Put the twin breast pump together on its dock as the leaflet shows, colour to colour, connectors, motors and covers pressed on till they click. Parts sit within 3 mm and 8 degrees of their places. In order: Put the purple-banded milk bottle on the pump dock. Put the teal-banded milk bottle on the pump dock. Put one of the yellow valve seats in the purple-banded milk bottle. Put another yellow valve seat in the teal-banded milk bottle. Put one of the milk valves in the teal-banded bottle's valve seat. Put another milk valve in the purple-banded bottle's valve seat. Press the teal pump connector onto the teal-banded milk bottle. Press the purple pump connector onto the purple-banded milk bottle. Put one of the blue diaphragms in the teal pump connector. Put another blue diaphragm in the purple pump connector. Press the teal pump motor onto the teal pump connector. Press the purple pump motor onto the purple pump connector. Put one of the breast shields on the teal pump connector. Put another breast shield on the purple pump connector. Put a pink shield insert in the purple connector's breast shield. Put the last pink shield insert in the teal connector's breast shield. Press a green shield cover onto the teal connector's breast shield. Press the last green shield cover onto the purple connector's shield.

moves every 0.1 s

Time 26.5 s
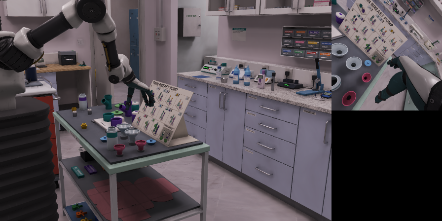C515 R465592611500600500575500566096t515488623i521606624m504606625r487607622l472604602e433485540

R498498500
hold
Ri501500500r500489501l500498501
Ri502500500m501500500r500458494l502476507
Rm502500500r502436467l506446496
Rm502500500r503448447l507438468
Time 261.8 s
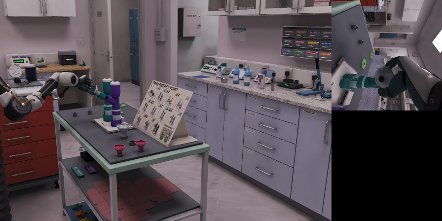C515 R389597724568557546460477589070t515506624i524591626m506591625r490543556l478542551e325597618

R499498500t501500500i500500501m500499500
Rt500498500i500502500m500502500
Rt500496500i500504500m500504500
Rt500488500i500510499m500511500r500499502l500499501
Rt500487500i500509500m500510500r500500504l501498505
Rt500491500i500505500m500505500r500499504l500499503
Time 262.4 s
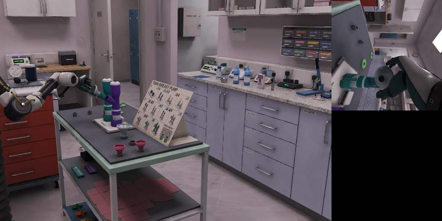C515 R389598724568557546460477589091t515495625i524601625m506601625r490543558l478541552e325597618

R497497499i500501500m500501500r500497504l501498505
R491492495r500497504l501499504
R485486489499501501500r500499504
R483484482498503504500r500501503
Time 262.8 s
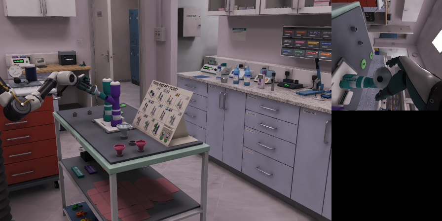C515 R386595722568557545460477589094t515492624i524602626m506602625r490540563l479539558e325596615

R486486476496505507500r500500502l500500502
R492490472494508510500r500500502
R498494472492511511500
R502496473492513512500
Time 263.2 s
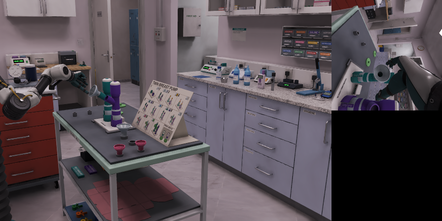C515 R383592711565568534473480594094t515492624i524602626m506602625r490540566l479539560e331590605

R505497475493514512500
R508496476494515510500
R510496476494516509500
R512496478495517509500
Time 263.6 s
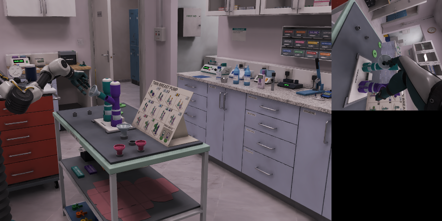C515 R386591700559580514495486599094t515492624i524602626m506602625r490540566l479539560e337580598

R515496479496517508500
R520496480497518507500
R524497481498518507500
R528498482500518506500
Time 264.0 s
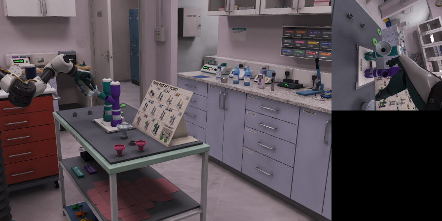C515 R393591691551586497521491597094t515492624i524602626m506602625r490540566l479539560e343572595

R532499483501518506500
R536501482502519506500
R540502482503519506500
R543505482503518506500
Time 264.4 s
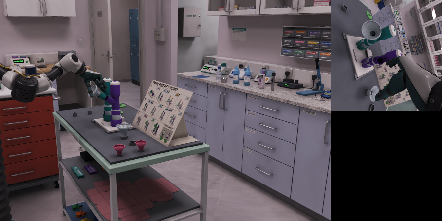C515 R408592683541591488546491588094t515492624i524602626m506602625r490540566l479539560e346568596

R544508481504517506500
R544514481505516507500
R543519480506516508500
R540525481507515509500
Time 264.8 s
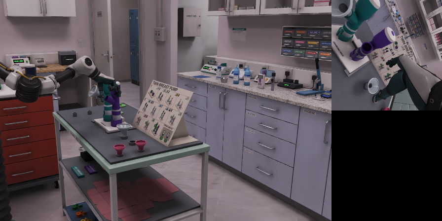C515 R425598675527595486566492575094t515492624i524602626m506602625r490540566l479539560e347570602

R536528482508514510500
R529531484508513510500
R523532487507512509500
R516532490506510508500
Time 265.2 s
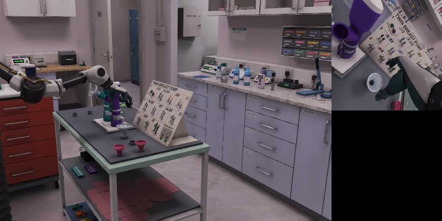C515 R438610668511599493580496560094t515492624i524602626m506602625r490540566l479539560e347573611

R510530493506508507500
R505527495504506506500
R503523497503505504500
R500518499502503503500
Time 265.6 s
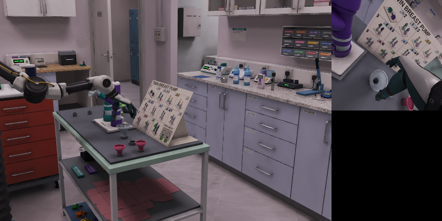C515 R441622666501600499585500552094t515492624i524602626m506602625r490540566l479539560e347575619

R499513499
R498506500
hold
hold
